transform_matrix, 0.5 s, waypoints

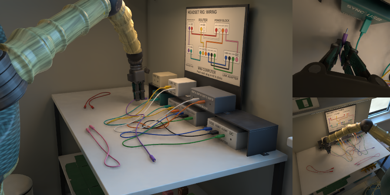R 901 131 46, 9 -3 -100, -33 -94 0, 10. Camera -192 -1020 464, 68 69 -26, 71 -71 -1
matrix: 0.939 -0.333 0.091 0.901 -0.332 -0.943 -0.028 0.131 0.095 -0.004 -0.995 0.046; gripper: 0.010

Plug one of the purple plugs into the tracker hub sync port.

matrix: 0.929 -0.361 0.086 0.908 -0.360 -0.933 -0.032 0.127 0.091 -0.001 -0.996 0.050; gripper: 0.000
